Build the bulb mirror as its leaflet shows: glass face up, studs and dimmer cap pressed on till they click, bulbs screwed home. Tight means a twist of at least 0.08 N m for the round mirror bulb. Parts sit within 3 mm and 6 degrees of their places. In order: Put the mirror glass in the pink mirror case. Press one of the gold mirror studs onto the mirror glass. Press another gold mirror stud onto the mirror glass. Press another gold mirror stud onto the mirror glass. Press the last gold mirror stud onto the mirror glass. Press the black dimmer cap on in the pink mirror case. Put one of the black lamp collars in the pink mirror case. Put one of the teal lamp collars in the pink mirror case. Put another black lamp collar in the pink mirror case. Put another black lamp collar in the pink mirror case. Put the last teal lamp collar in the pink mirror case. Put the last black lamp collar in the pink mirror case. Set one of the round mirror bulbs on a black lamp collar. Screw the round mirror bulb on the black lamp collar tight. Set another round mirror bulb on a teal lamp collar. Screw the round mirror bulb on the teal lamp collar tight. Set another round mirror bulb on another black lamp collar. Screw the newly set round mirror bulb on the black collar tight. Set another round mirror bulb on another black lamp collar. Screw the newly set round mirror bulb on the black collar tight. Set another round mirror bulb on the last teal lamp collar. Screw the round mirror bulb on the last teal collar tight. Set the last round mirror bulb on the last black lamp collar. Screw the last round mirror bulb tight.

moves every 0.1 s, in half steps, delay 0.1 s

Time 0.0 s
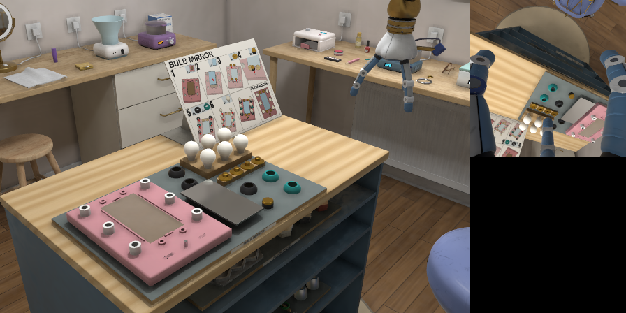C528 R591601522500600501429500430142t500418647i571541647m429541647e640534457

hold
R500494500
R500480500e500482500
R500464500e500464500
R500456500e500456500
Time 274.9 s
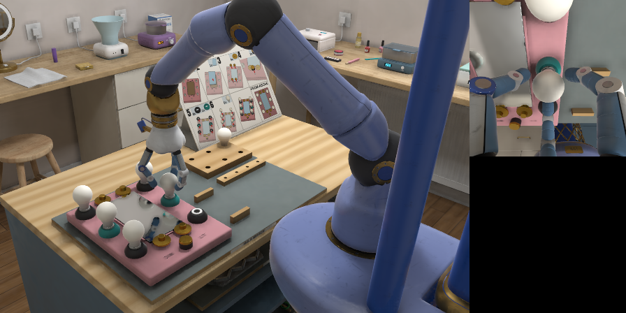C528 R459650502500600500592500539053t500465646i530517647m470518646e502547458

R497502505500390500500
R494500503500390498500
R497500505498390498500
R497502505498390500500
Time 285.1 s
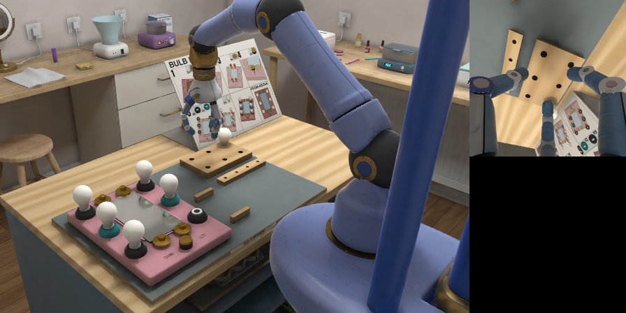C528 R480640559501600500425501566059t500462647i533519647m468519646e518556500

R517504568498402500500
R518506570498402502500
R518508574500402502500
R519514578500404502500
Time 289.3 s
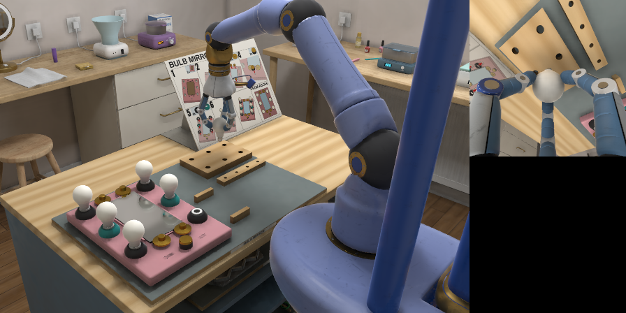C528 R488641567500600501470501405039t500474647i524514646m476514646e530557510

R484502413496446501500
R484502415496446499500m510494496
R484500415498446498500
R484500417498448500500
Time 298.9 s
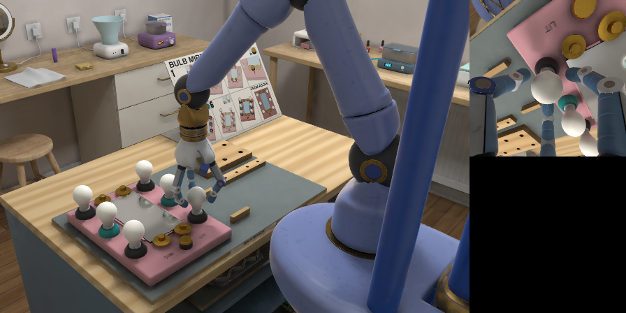C528 R477650485500600500401500512054t500465646i531518647m470518646e525532467

R496502503498390500500
R496502501500390500500
R496502501498390502500
R496502501498390500500
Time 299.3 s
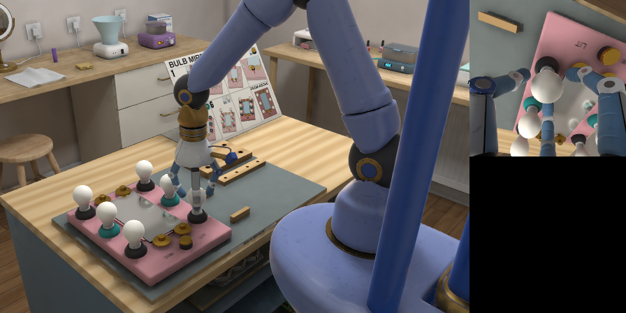C528 R477650485500600500426500433054t500465646i531518647m470518646e527533472

R496502503498390500500
R496502503498388500500
R496502501498388500500
R496502501500390502500
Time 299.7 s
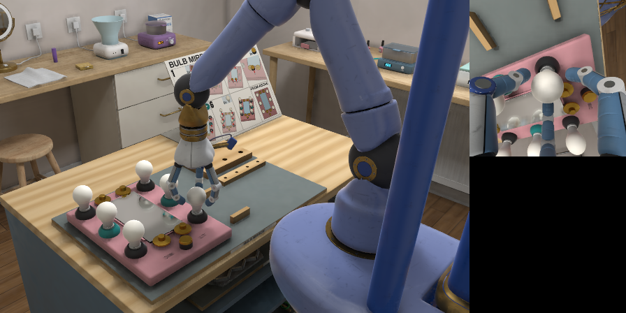C528 R477650485501600500512499401054t500465646i531518647m470518646e529534478

R496502501498390502500
R496502501498390500500e536478484
R494502503498390500500
R494500501498396500500
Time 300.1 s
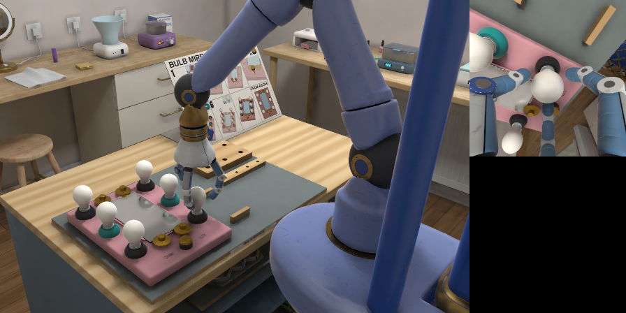C528 R477650485501600500582499443054t500465646i531518647m470518646e531535482

R496500501498436502500
R496502501500478502500
hold
hold
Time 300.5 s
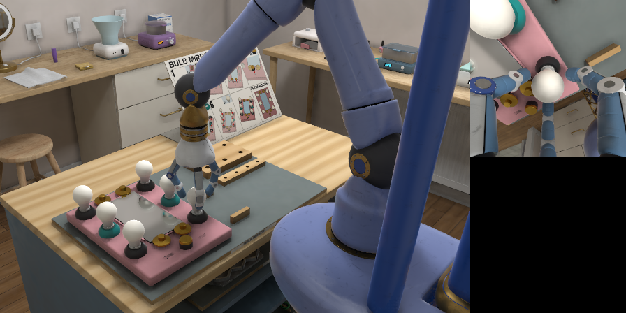C528 R477650485500600500595500469054t500465646i531518647m470518646e532535484

hold
hold
R494502499
hold
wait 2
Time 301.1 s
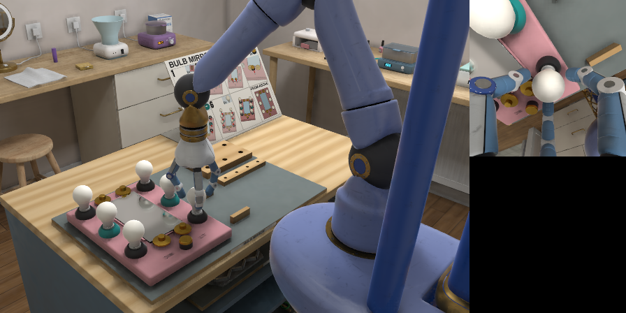C528 R477650485500600500595500469054t500465646i531518647m470518646e532535484

R494502501498504500500t500504500i495498500m503497500
R494502501498506500500
Rt500504500i496497500m503497500
R496500501t500504500i496497500m504498500
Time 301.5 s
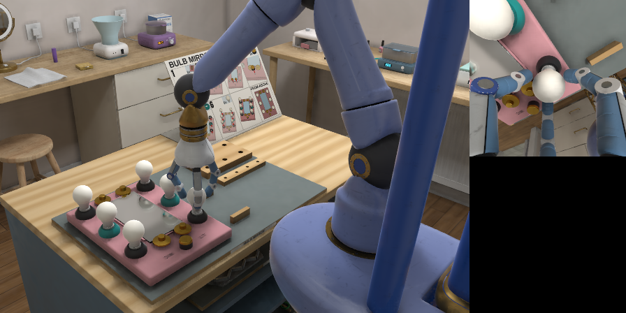C528 R477650485500600500594500466046t500469646i527516647m473515646e532535484

Rt500504501i500499500
R494502501500508500500t500504500m504498500
R494502501500548500500t500499500m504498500
R496500501500590498500
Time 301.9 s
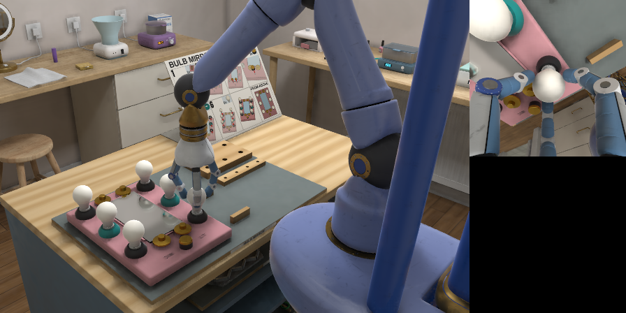C528 R477650485500600500588500452043t500471647i528515647m476514646e531535483

R498500500500608498500t500502499i497499499m501500500
R496500503502612500500t500510497i491496497m505496497
R496502503502612500500t500515495i485492494m511493495
R496502501500612500500t500517494i484490493m515490493
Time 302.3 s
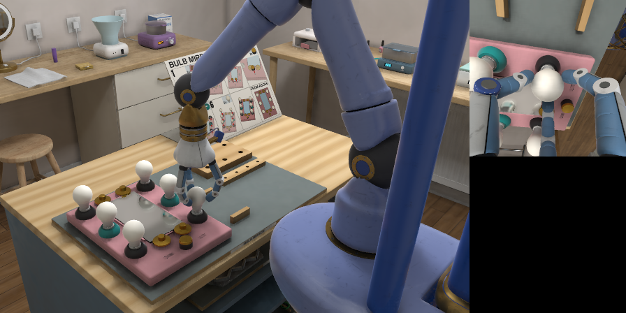C528 R477650485500600500522500403039t500471647i524515646m478513646e529533477

R496502501500612500500i486491494
R496502501500612498500
R498502498500612498500t500515495
R498502498500612498500i487490494
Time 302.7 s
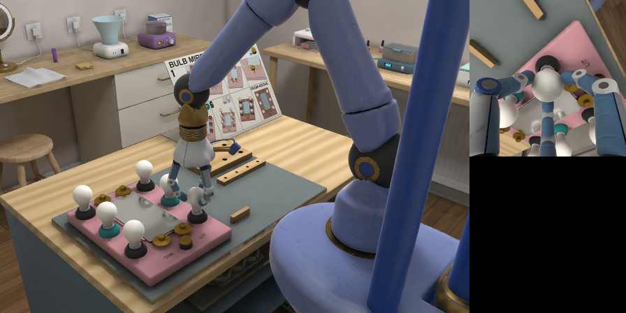C528 R477650485500600500450500414038t500472647i524514646m478513646e528533474

R498502498500612500500
R498502498500612500500
R498502498500612498500
R498502498500612498500i489490495m515490493
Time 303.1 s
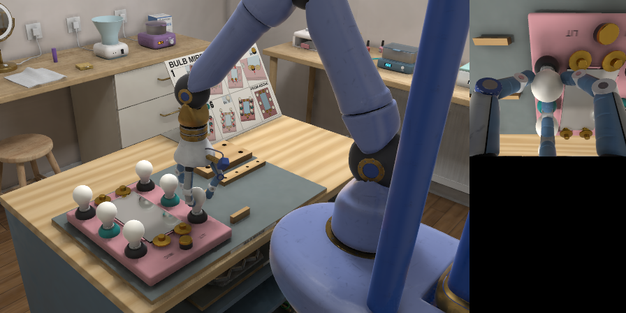C528 R477650485500600500400500492038t500472647i523514646m477513646e525532469

R495502497500612498500
R495502497500612500500
R495502497500612500500
R495502497500612500500i489489495
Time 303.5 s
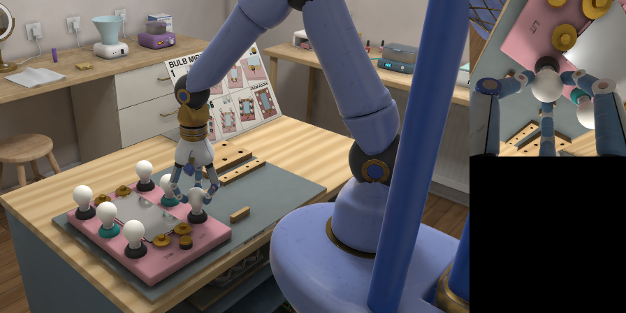C528 R477650485500600500429500571038t500472647i523515646m477513646e524532465

R495502497500612498500
R493502497500612498500i489487494
R493502497502612500500
R494502499502612500500
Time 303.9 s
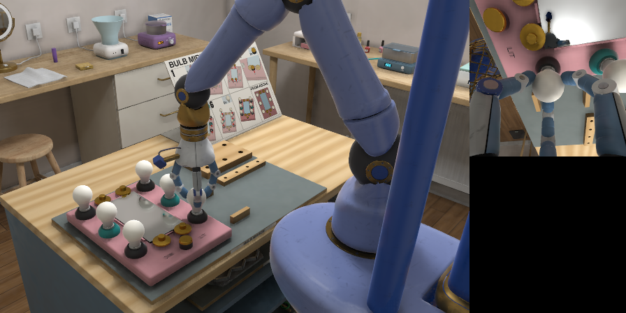C528 R477650485500600500497500600038t500473647i523515646m477514646e522533462

R494502499500612500500
R492502499500610500500m514487492
R492502499502610498500
R492502501502612498500
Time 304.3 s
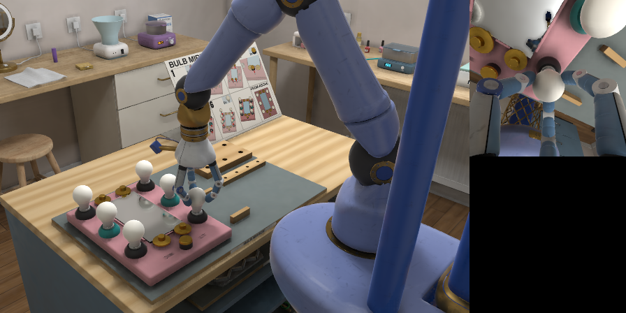C528 R477650485500600500573500568038t500473647i524515646m478514646e520533457

R494502501502612500500
R494502501502612500500
R494502503502612500500
R494502503500604500500
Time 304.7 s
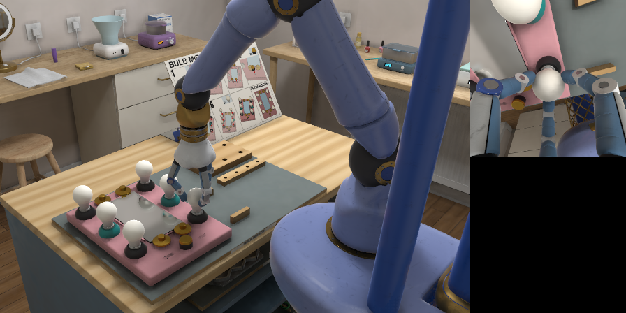C528 R477650485500600500599500489038t500473647i525514646m479514646e518534452

R494502503500564500500m512488494
R494502503502522498500
hold
hold
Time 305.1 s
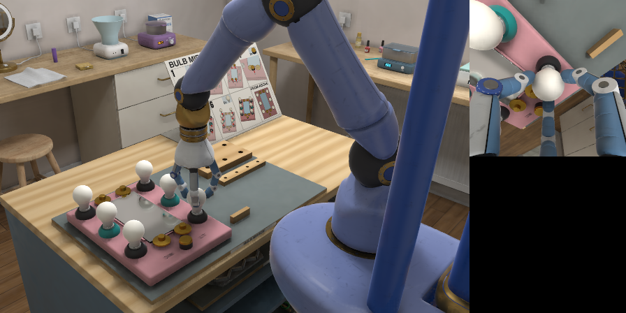C528 R477650484500600500587500451038t500473647i526513646m479513646e516535449

R497502505500502500500t500511496i490492495m509491495e539478477
R497502505500506500500t500504499i496497499m503497499e538478473
Rt500499500i501500500m499500500e539476477
R497502505500500500500t500499500i501501500m499501500
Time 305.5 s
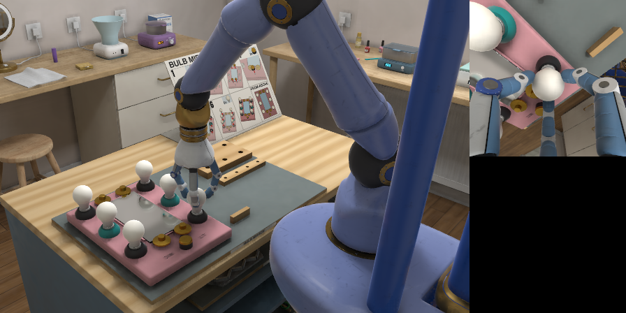C528 R477650484500600500586500449040t500471647i526514647m479514646e515536447

R497504505500486500500t500498500i502501500m498501500
R495504505500468500500t500498500i502501500m498501500e544476487
R495502505500436500500t500494500i505503500m494503500
R496502503500406500500m493503500
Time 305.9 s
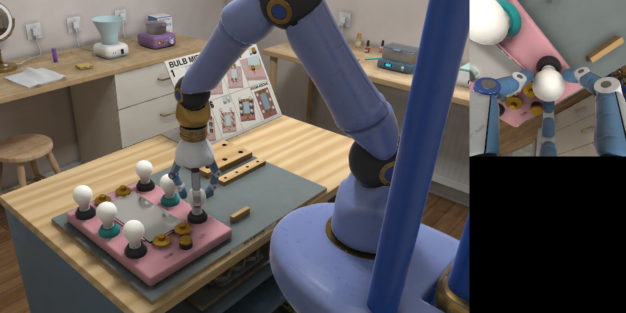C528 R477650485500600499594500466045t500469647i528515647m477515646e515536447

R497502505500392500500t500497499i503502500
R497504505500390500500i500501500
R496502503500388500500
R496502503500388500500
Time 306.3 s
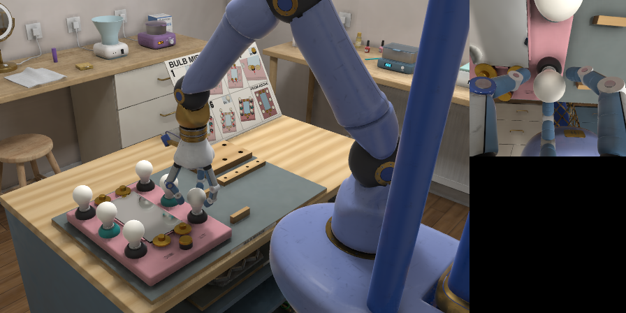C528 R477650485500600500584500555054t500465646i531518647m470518646e518534454

R497502505500390500500i499500500
R497502505498390500500
R496502503498390500500
R496502503498388500500
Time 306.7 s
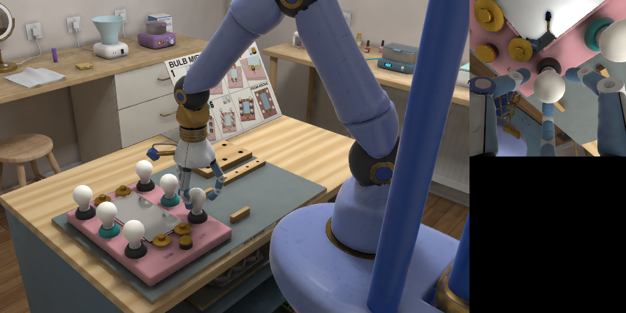C528 R477650485500600500515500599054t500465646i531518647m470518646e521533459

R498502502500388500500
R496502503500390500500
R496502503498390500500
R496502503498390500500
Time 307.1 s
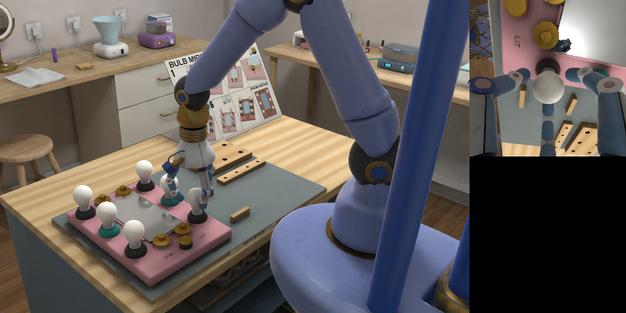C528 R477650485500600500443500582054t500465646i530518647m470518646e522533462

R496502503498390500500
R496502503498390500500
R496502503500390500500
R496502503500388500500
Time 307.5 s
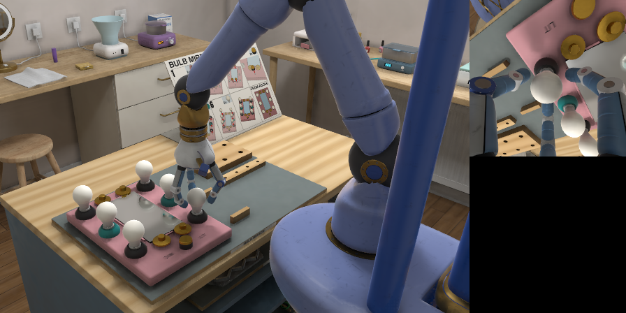C528 R477650485500600500400500502054t500465646i530518647m470518646e525532467

R496502503498388500500
R496502503498390500500
R498502500500390500500
R498502500500390500500
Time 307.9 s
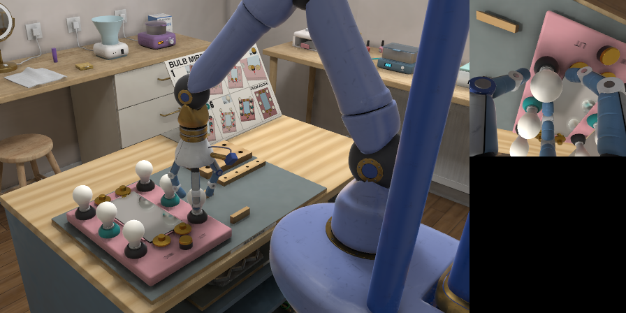C528 R477650485500600500433500426054t500465646i530518647m470518646e527533472

R496502503498390500500
R496502503498390500500
R496502501498388500500
R496502501498388500500
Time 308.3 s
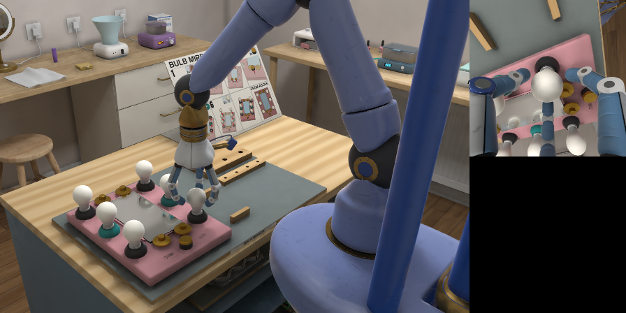C528 R477650485500600500512500401054t500465646i530518647m470518646e529534477

R494502501498390502500
R496502501498390502500
R496502501500390500500
R496502501500396500500
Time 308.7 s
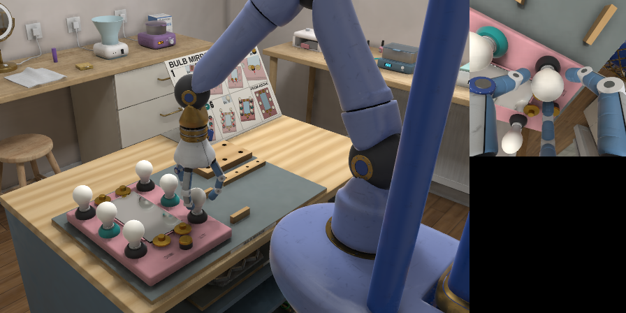C528 R477650485500600500576500435054t500465646i530518647m470518646e531534481

R494502501498436500500
R494502501498478500500
hold
hold
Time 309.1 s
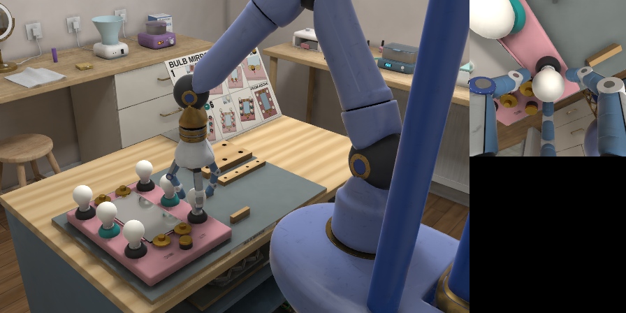C528 R477650485501600500595499469054t500465646i530518647m470518646e532536484

R496502501500504502500t500502500i498498500m501499500
R496502503500508502500t500504500i496497500m503498500
hold
R494502501498502500500t500504500i496498500m503498500
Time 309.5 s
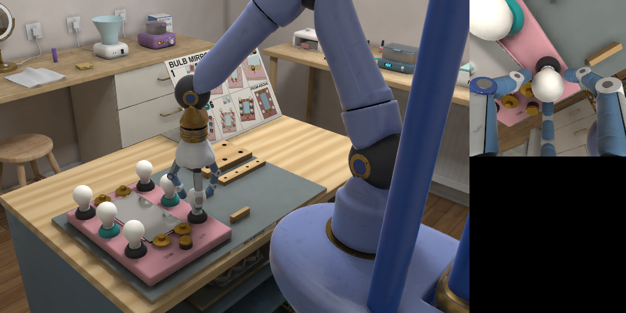C528 R477650485500600500594500466048t500468646i528516647m472517646e532535484

Rt500504500i496498500m503498500
R494500501500508500500t500504500i496498500m503498500
R496500501500548500500t500499501i500501500m503498501
R496502501500590500500t500499500i500500499m503498500
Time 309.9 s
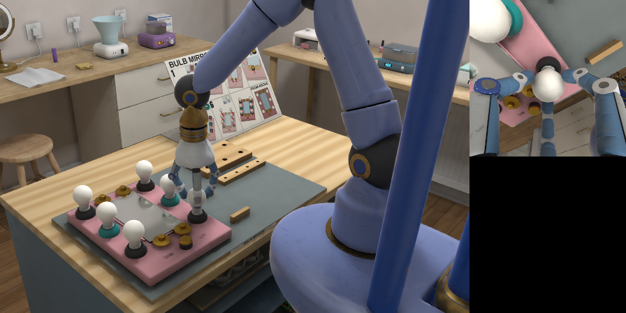C528 R477650485500600500591500459043t500471647i526515647m475515646e532535484

R496502501500610500500m504498500
R496502501500614498500m505497500
R496502503500614498500t500504499i496498499m503497499
R496502503500612500500t500510497i490494497m509494496
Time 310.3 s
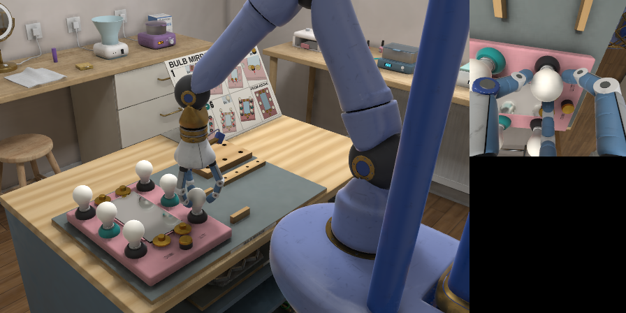C528 R477650485500600500531500405042t500469647i526515646m477514647e530534479

R496502503500612500500t500515495i484491494m515490492
R496502501500614498500m516490492
R498502500500614498500t500514495m516490492
R498502500502612498500
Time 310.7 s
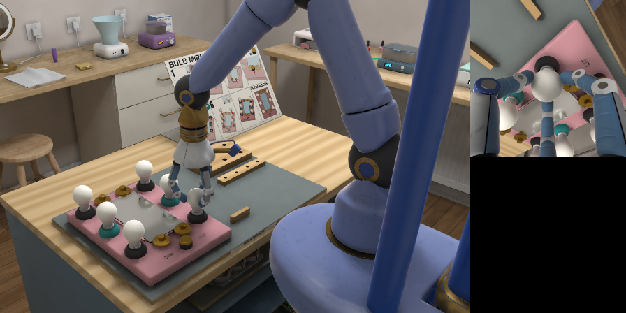C528 R477650485500600500448500415038t500471646i523514646m477513646e528533474

R498502500502612498500i487491494
R498502500500614500500
R498502500500614500500
R498502500500612498500
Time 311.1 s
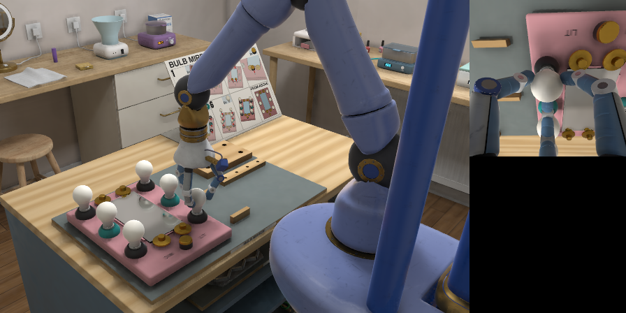C528 R477651485500600500401500485038t500472646i523514646m477513646e526533470

R498502498500612498500
R498502498500614500500
R498502498500614500500
R498502498500612498500
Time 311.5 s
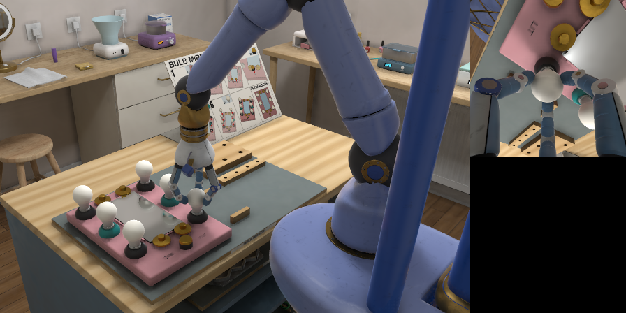C528 R477651485499600500432500573038t500472646i523514646m477514646e523533465

R496502499500612498500
R496502499502614498500e524478451
R496502499502614500500
R496502499500612500500
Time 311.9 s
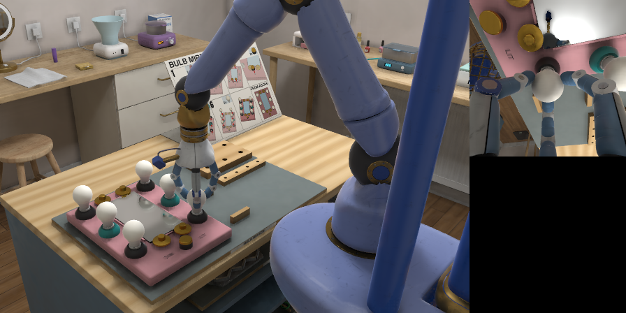C528 R477651485500600500512500599038t500472646i523515646m477514647e521533459

R496502499500612500500t500511496i487489494m517489492
R494502501500614498500
R494502501500614498500
R494502501502610500500
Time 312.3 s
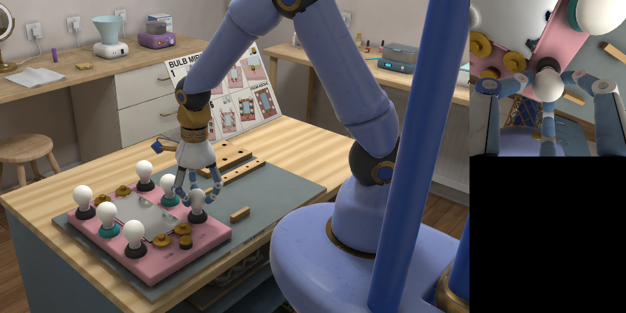C528 R477651485500600499584500555038t500472646i523514646m478514646e518534455

R494502501502596500500
R494502501500584500500
R492502503500578500500
R494502503502576498500i485490493m515488492
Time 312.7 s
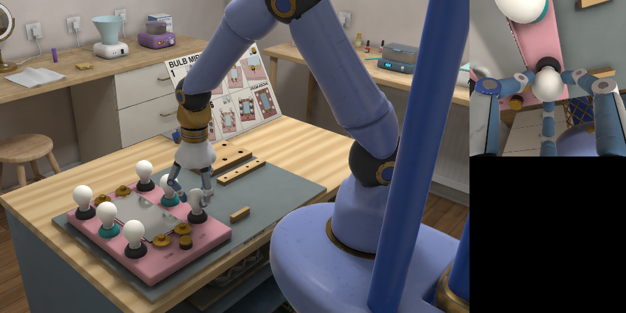C528 R477651485500600499600500497038t500472646i524514646m478514646e517534451

R494502503502576498500
R494502503500570500500e530484461
R495502505500542500500
R495502505502514500500
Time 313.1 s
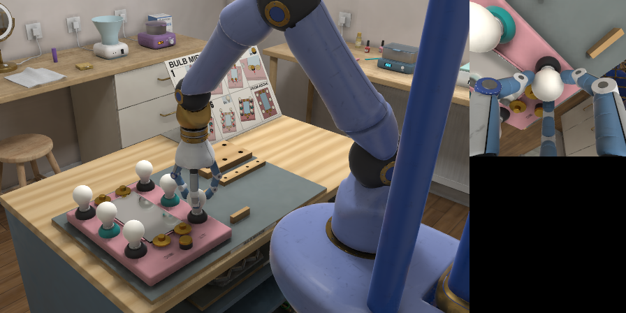C528 R477651485500600499584500446038t500472646i525513646m479514646e514537446

R495502505
Ri484492493m513488493
Rt500509497i488494495m510491495
R495500505t500503499i496498499m503497499
Rt500499500i501500500m499500500e541476477
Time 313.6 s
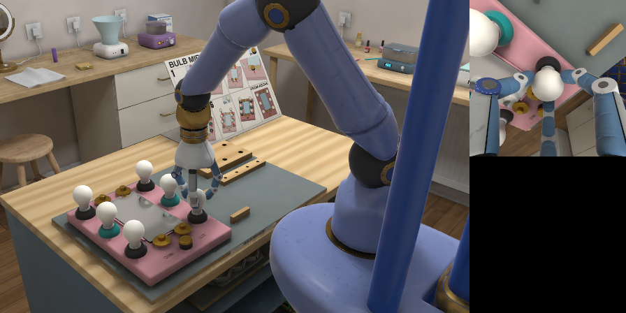C528 R477651485500600500583500445038t500472646i525513646m479514646e514536446

R495500505t500499500i501500500m499501500
Rt500498500i501500500m499501500
Rt500497500i501501500m498501500
R497498505t500494500i504503500m494503500
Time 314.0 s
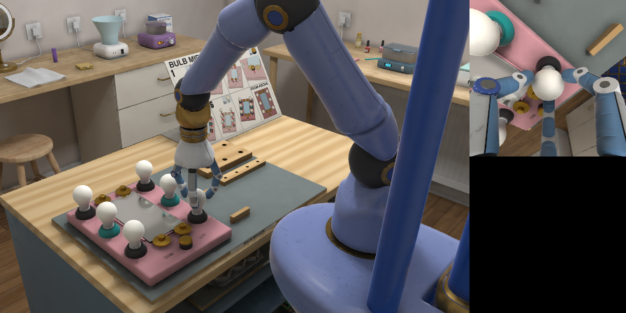C528 R477651485500600500583500445042t500470647i527514647m477515647e514537445

R495484505t500489500i509506500m488506500
R495466505t500485500i513508500m484508500
R497454505500492498500t500488500i511507500m486507500
R497450505500482498500m491504500
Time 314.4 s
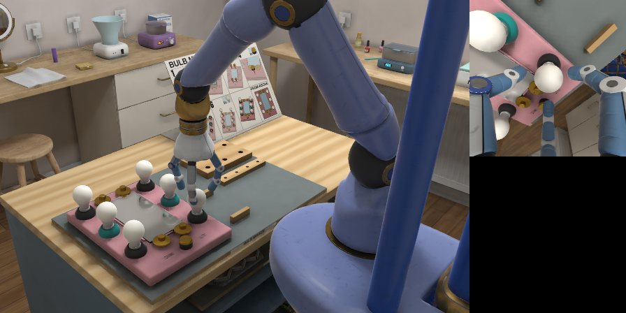C528 R477643485500600500585500447072t500455647i538521647m463522647e518534444

R497450507502474500500t500497500
R501452506502468500500
R507454505500466498500i501501500
R511456504500466498500
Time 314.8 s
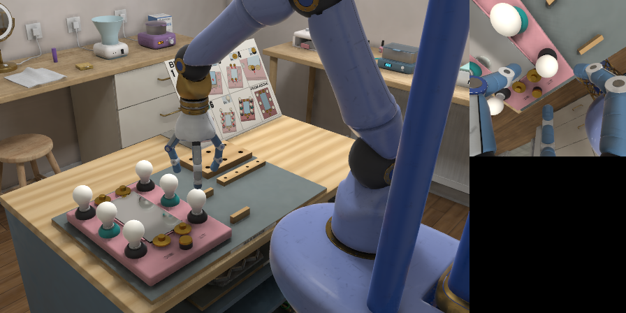C528 R478633485499600500594501465079t500452647i541523647m459524647e524530445

R515458506500468498500
R521460505500468498500
R525464506500468498500
R529470505498468498500
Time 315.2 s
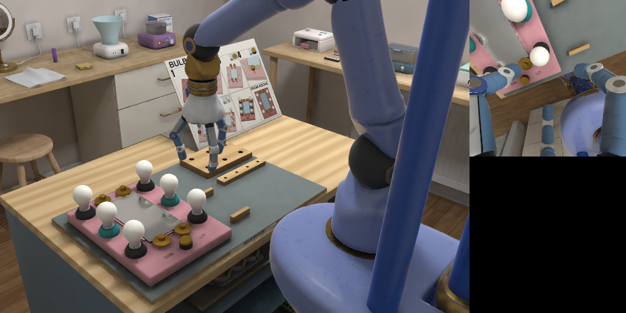C528 R483623485500600500599500490079t500452647i541524647m459524647e535526447

R531474503498468498500
R533478503498468498500
R529486503498472498500
R521492505497478496500
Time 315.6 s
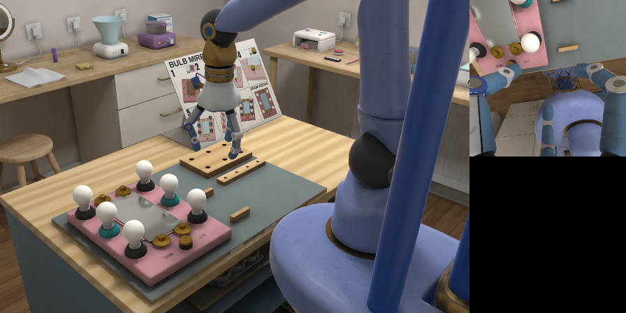C528 R493616485499600500599501516079t500452647i541524647m459524647e551522452

R509498503497488496500
hold
hold
hold
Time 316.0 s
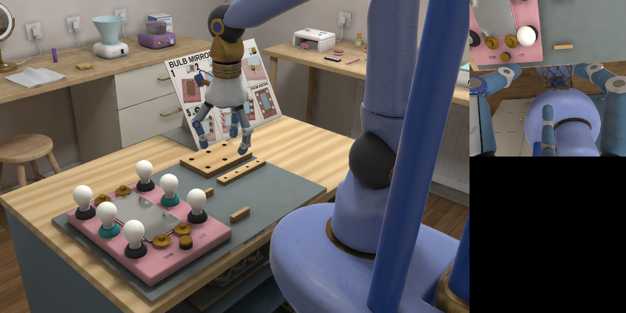C528 R495615485500600500598500522079t500452647i541524647m459524647e554522454

hold
hold
R496508503
hold
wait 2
